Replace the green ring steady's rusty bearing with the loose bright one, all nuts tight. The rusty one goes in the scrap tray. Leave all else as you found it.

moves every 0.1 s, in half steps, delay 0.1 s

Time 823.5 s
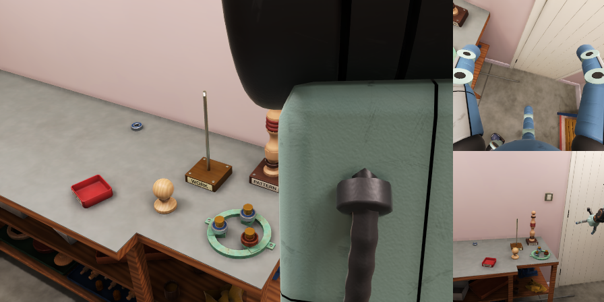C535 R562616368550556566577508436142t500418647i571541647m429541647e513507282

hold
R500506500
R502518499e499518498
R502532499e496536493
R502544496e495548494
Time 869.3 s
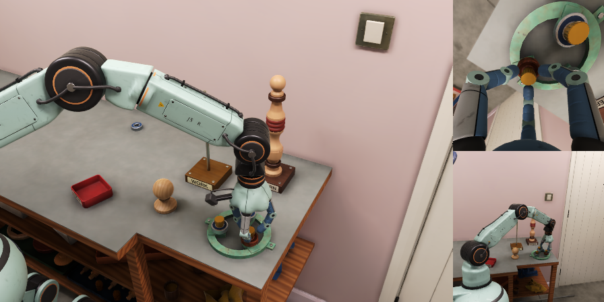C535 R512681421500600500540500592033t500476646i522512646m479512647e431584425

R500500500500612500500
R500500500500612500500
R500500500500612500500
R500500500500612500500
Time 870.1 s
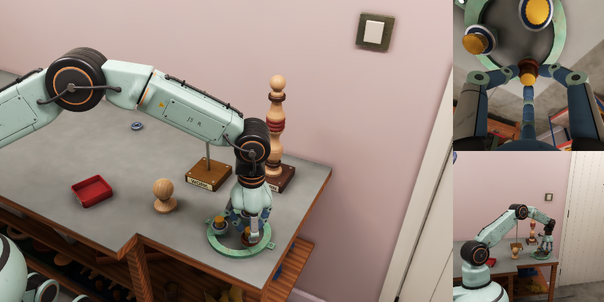C535 R512681421500600500587500450033t500476646i522512646m479512647e432584425

R500500500499610498500
R500500500499610498500
R500500500500612500500
R500500500502612499500
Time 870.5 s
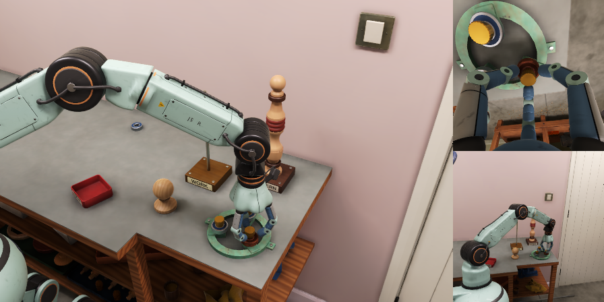C535 R512681421500600499522499402033t500476646i522512646m479512647e431584425

R500500500500612500500
R500498500500612500500
R500500500500612500500
R500500500499612498500
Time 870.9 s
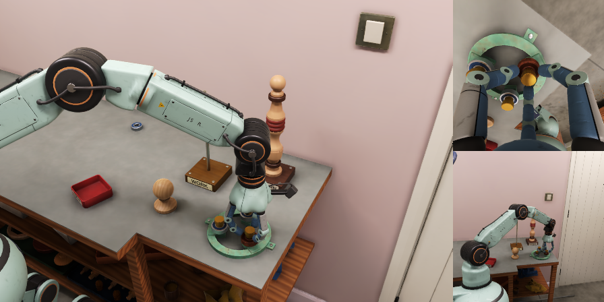C535 R512681421500600500442500418033t500476646i522512646m479512647e432584425

R500500500499606498500
R500500500500592500500
R500500500500556500500
R500502500500522500500
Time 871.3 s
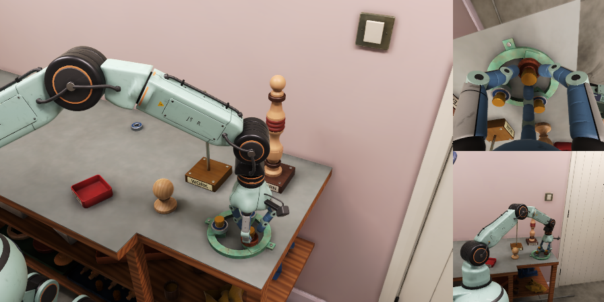C535 R512681421500600500402500481033t500476646i522512646m479512647e431584425

hold
hold
R500500500500498500500t500504500i496498500m505497500
hold
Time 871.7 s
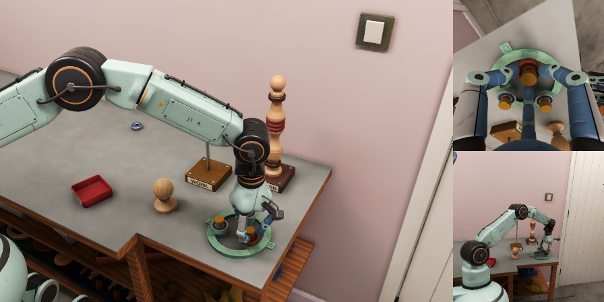C535 R512681421500600500400500491033t500476646i522512646m479512647e431584425

R500500500500498500500t500504500i496498500m505497499
R500500500500496500500t500504500i496497500m505497499
Rt500504500i496497500m505497500
R500498500500494500500t500504500i496497500m501500500
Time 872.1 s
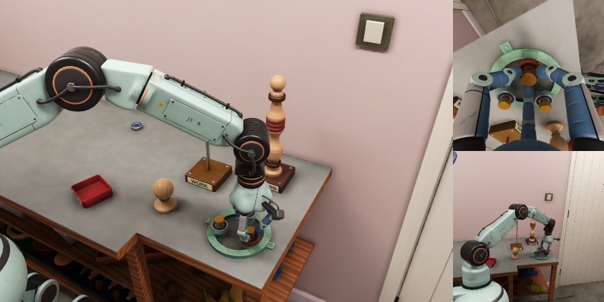C535 R512681421500600500401500489022t500481646i517510647m484509647e431584425

R500498500500480500500t500503499i495497498m505497497
R499500498500462500500t500511494i485491491m516491490
R499500498500432500500t500514492i481489487m521489487
R500498500500404500500i482489489m520490488
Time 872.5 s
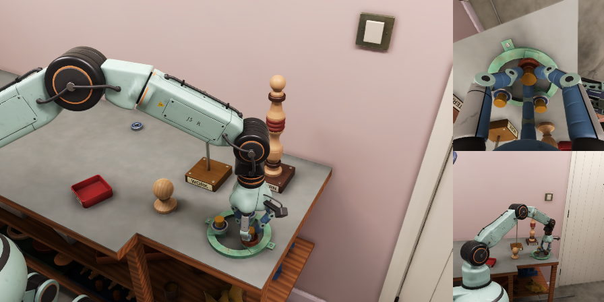C535 R512681421500600500405500468018t500483646i515509646m485507646e431584425

R500498500500392500500t500514493i482489489m521490488
R500498500500386500500t500516492i479487487m524489486
R500496500500386500500t500518490i477486484m526488483
R500496500500388500500t500519489i476485483m527487482
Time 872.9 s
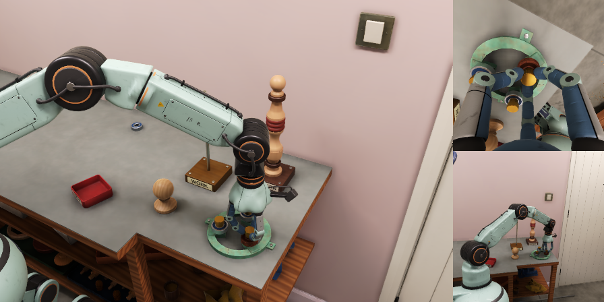C535 R512681421500600500449500414017t500483646i514509646m485507646e431584425

R502496499500390500500
R502496499500390500500t500519490
R500496500500390500500
R500496500500390500500
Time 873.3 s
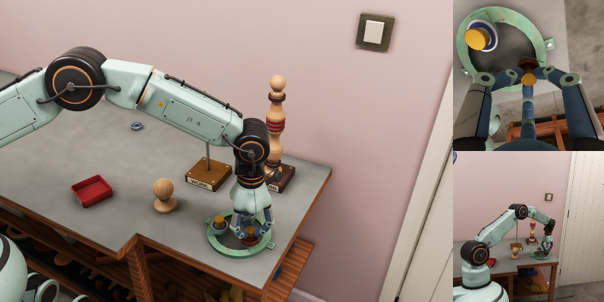C535 R511681421500600500530500404017t500484645i514509646m485507646e431584425

R500496500500390500500
R500498500500388500500
R500500500500386500500
R500500500498388501500
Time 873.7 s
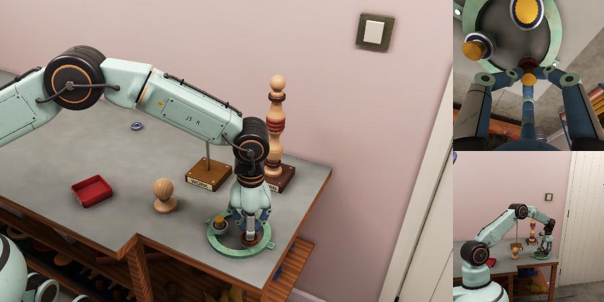C535 R512680421501600500595499468017t500484645i515508646m486507646e431583425

R500500500498390501500
R500500500501390502500
R500498500501390502500
R500498500500388500500
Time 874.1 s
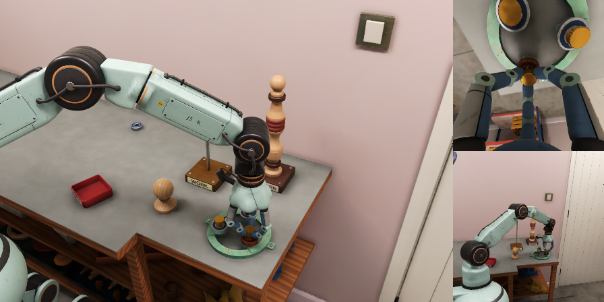C535 R512680421500600500592500538017t500484645i515508646m486507646e431584425

R500498500500390500500
R500498500500386500500
R500500500500388500500
R500500500500388500500m527488483
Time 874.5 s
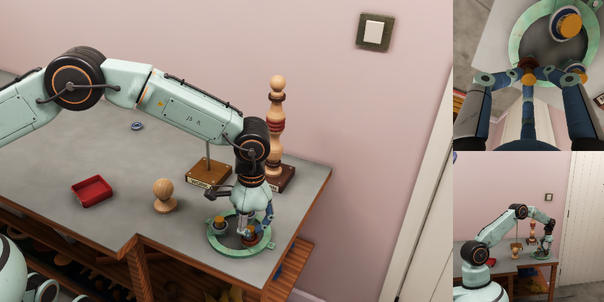C535 R512680421500600500533500594017t500484645i515508646m486507646e431584425

R500498500500390500500
R500498500500388500500
R500498500500386500500
R500500500500390500500
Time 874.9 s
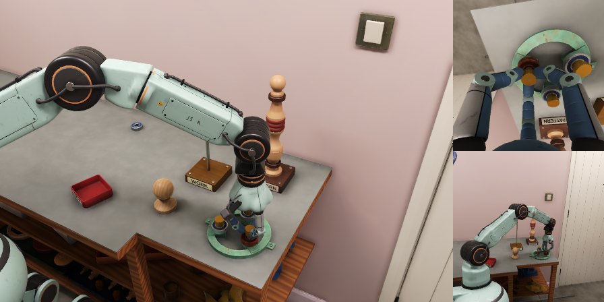C535 R512680421500600500451500587017t500484645i515508646m486508646e431584425

R500500500500396500500
R500498500500406500500
R500498500500442500500
hold
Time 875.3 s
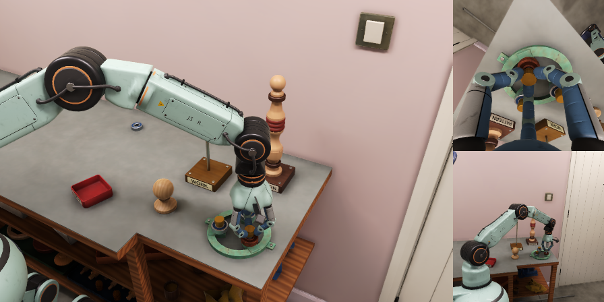C535 R512680421500600500404500529017t500484645i515508646m486508646e431584425

Rt500516492i478487486m523489486
Rt500512494i482490489m519492489
R500498500
R498492501500506500500t500513494
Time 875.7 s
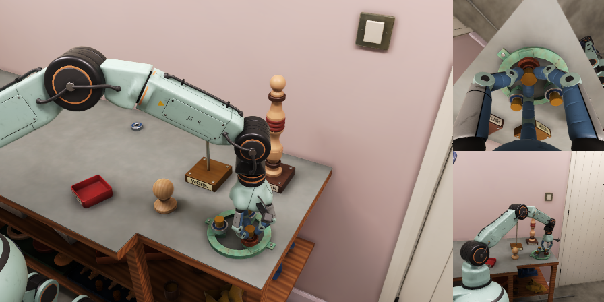C535 R512680421500600500402500521017t500483646i515508646m486508646e431584425

R498486501499512498500
R497484503499522498500
R495486507500530500500t500514493i480489488m520491488
R495490510501536502500t500516492i478488486m522489486
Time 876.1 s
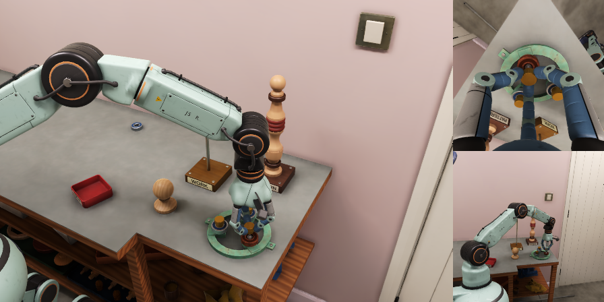C535 R511677422500600500407500536017t500483646i515508646m486508646e430581425

R495494510500536500500t500518490i475486484m525488484
R495496510500536500500t500519490i474486483m526487483
R493496511500536500500
R495498510500536500500
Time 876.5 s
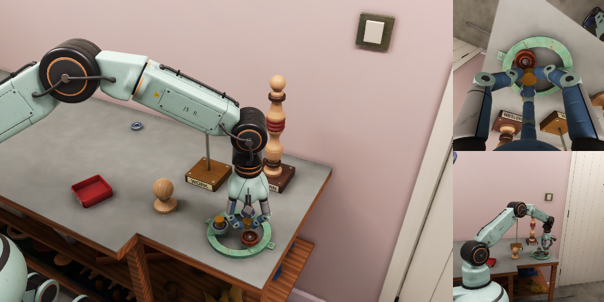C535 R510676424500600500418500557017t500484645i515508646m486508646e429580426

R494500508500538500500
R494500508500536500500
R495498510500536500500
R497498508500536500500
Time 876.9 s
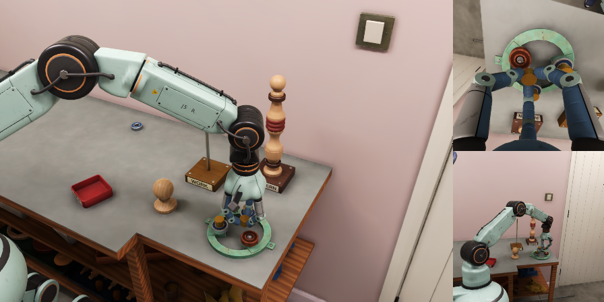C535 R509676426500600500439500580017t500484645i515509646m486508646e428579427

R497500508500536500500
R494500508500536500500
R494500508500536500500
R495500510500536500500
